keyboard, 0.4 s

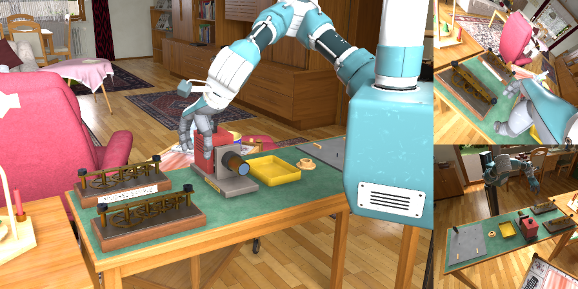R -51 348 940, -1 100 0, -61 0 79, 62, tips 15 8 124, 24 85 125, 6 85 125, -10 41 66, -22 39 59. Base. Camera 553, 0 34 94, 100 1 0

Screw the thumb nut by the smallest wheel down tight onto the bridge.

> d15 r20 s30 e9 x1
